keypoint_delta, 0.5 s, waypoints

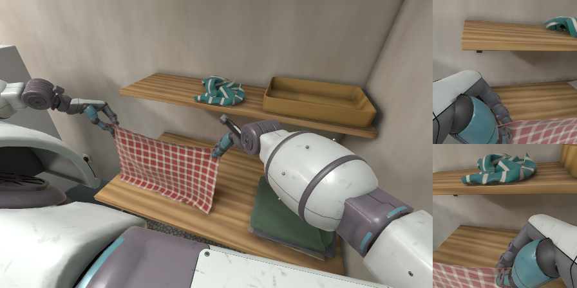R 12 438 580, -58 79 18, 32 2 95, 0, tips 21 49 154, 30 67 156, 6 64 155. L -421 438 731, 57 80 -21, -33 -1 -94, 0, tips 22 -49 151, 29 -68 154, 6 -69 153. Base. Camera 1504, 1 57 82, 100 -2 0

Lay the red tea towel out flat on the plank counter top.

R560661639465469465462475475t502516495i499488496m500495497 L536660649507467450516473455t501496499i500505498m500500500 B500500500
